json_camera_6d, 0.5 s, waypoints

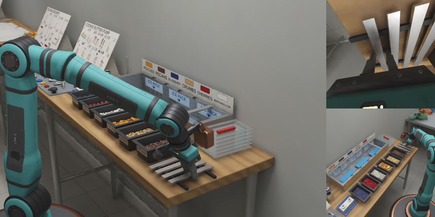R 93 215 1475, 28 79 54, -59 -30 75, 29. Camera 782, -1 -92 -38
{"arm": {"position": [0.093, 0.215, 1.475], "rotation": [-0.759, 0.527, -0.382, -0.587, -0.301, 0.751], "gripper": 0.029}}

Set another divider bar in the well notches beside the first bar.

{"arm": {"position": [0.092, 0.206, 1.472], "rotation": [-0.759, 0.527, -0.382, -0.587, -0.301, 0.751], "gripper": 0.010}}
